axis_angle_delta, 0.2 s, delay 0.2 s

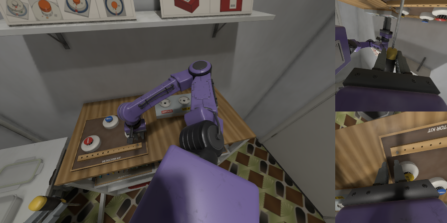R 360 -262 95, 0 -1 -100, 76 65 -1, 20. L 396 81 193, 0 -100 -6, 100 1 0, 28. Base. Head -62 49. Camera 87 -69 647, 30 -58 -76, -89 -46 0

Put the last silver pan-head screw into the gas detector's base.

right position: 0.6 2.7 -2.0; rotation: 0.89 -0.45 0.00 0.7
left position: 0.0 0.0 0.0; gripper: 0.0
base: 0.0 0.0 0.0
